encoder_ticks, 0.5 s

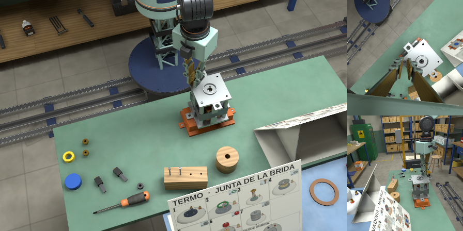R joints 7 38 108 0 34 45, 761 -92 222, 0 0 -100, 79 61 0, 15. Torso joints 235. Base. Camera 1534 -377 1286, -52 14 -85, 30 95 -3
2130,2482,3277,2049,2432,2557,15,235,0,0,2048

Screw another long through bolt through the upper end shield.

2131,2482,3276,2050,2433,2005,15,235,0,0,2048
